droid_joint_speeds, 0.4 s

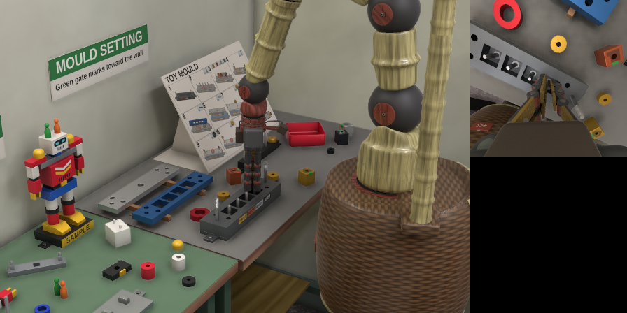R joints 29 7 44 109 1 20 -39, 391 -197 64, 0 1 -100, 15 -99 -1, 8. Torso joints 343. Base. Camera 149 1698 1017, 14 -90 -42, -99 -15 0

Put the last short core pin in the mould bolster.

[0.00, 0.00, 0.00, 0.00, 0.00, 0.00, 0.00, 0.86, 0.000, 0.000, 0.000, 0.000]
